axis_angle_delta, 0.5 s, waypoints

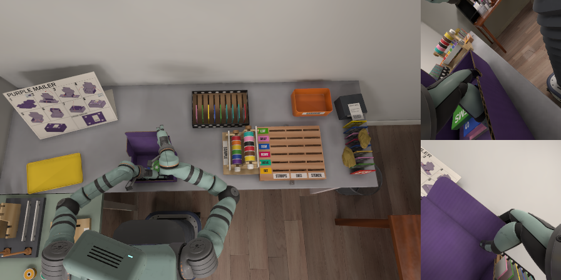R 544 -51 1022, 44 24 -87, 88 7 46, 18, tips 13 24 104, 18 55 105, 4 55 105. L 381 8 803, 0 -2 -100, -5 100 -2, 81, tips 12 25 95, 18 -102 96, 4 -105 95. Base. Camera 177 -280 2206, 27 0 -96, -2 -100 -1

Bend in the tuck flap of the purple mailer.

right position: -0.4 0.0 -0.6; rotation: -0.01 -1.00 0.00 20.5; gripper: 1.8; thumb: 0.0 -0.2 0.0; index: 0.0 0.4 0.0; middle: 0.0 -0.8 0.0
left position: 0.0 0.1 -0.7; rotation: -0.85 0.45 0.29 0.3; thumb: 0.0 -0.1 0.0; index: 0.0 -0.1 -0.1; middle: 0.0 0.2 0.1
